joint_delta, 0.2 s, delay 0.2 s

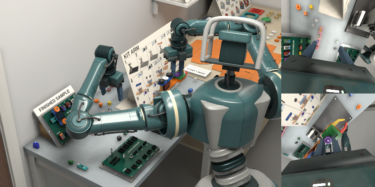R joints 119 2 -84 89 -60 96 -96, 331 81 1017, 0 1 -100, 12 -99 -1, 23. L joints 136 91 -103 124 -70 107 -9, 308 368 972, 13 -13 -98, -73 -68 -1, 72. Torso joints 252. Base. Camera -1143 664 1935, 81 -23 -54, -27 -96 0

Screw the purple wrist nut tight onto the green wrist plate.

R562505430503562441950491 L500500500500499499500500 B500500500
